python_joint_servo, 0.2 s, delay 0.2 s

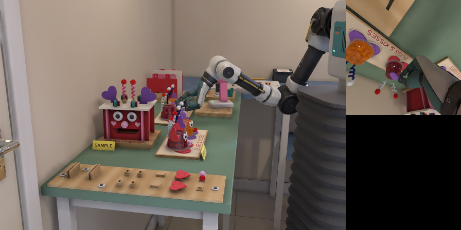R joints 10 19 113 14 -83 -154, 531 -360 79, 94 -23 -26, -21 22 -95, 0, tips 15 39 125, 16 54 126, 6 44 74, -10 40 66, -22 39 59. Torso joints 360. Base. Camera 774 1088 434, -14 -95 -27, -99 15 0
arm.servo_j([0.183, 0.338, 1.974, 0.243, -1.444, -2.687])
arm.gripper.move(0.000)
arm.move_thumb(0.015, 0.039, 0.125)
arm.move_index(0.016, 0.054, 0.126)
arm.move_middle(0.006, 0.044, 0.074)
arm.move_ring(-0.010, 0.040, 0.066)
arm.move_little(-0.022, 0.039, 0.059)
torso.move(0.360)
base.move(0.000, 0.000, 0.000)

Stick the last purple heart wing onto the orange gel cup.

arm.servo_j([0.100, 0.419, 1.994, 0.236, -1.176, -1.913])
arm.move_thumb(0.016, 0.051, 0.120)
arm.move_index(0.018, 0.045, 0.121)
arm.move_middle(0.006, 0.044, 0.069)
arm.move_ring(-0.010, 0.040, 0.061)
arm.move_little(-0.020, 0.040, 0.055)
